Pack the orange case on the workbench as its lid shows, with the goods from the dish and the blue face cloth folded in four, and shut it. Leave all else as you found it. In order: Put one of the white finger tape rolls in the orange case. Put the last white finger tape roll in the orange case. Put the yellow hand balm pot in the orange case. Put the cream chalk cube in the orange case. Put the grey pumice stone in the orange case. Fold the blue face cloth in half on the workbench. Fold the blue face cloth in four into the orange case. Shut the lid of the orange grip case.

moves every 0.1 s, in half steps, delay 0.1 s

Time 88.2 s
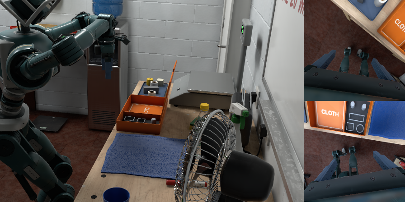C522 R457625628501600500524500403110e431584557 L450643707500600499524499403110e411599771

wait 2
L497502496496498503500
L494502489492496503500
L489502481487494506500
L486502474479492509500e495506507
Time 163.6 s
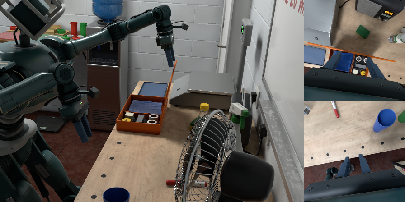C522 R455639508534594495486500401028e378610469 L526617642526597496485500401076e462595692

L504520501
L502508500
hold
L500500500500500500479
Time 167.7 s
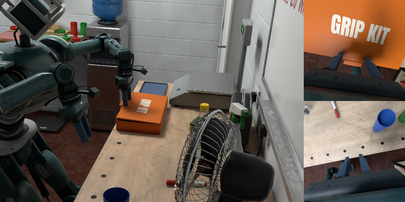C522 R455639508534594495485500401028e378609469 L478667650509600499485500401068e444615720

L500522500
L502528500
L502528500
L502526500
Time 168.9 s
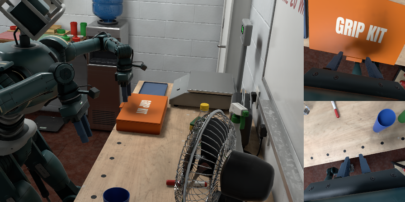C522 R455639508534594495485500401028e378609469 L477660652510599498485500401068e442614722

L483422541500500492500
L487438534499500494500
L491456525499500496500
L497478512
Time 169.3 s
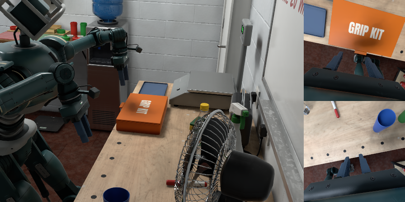C522 R455639508534594495486500401028e378609469 L474644660517599498485500401068e433611727

L499494504
hold
hold
hold
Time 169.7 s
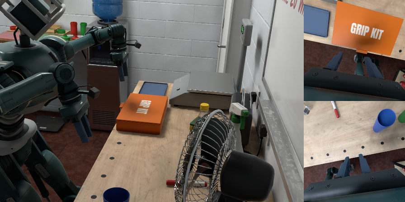C522 R455639508534594495485500401028e378609469 L473641662517598497485500401068e432610728

hold
hold
hold
hold
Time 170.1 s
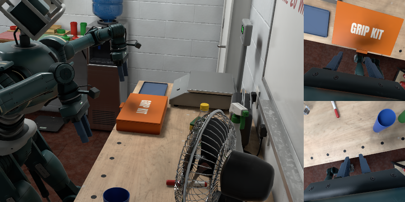C522 R455639508534594495485500401028e378609469 L473641662517598497485500401068e432610728

hold
hold
hold
hold
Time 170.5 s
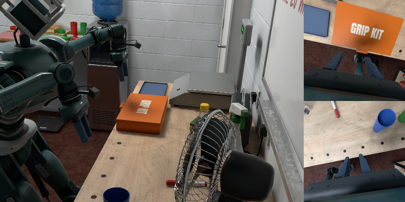C522 R455639508534594495485500401028e378609469 L473641662517598497485500401068e432610728

done
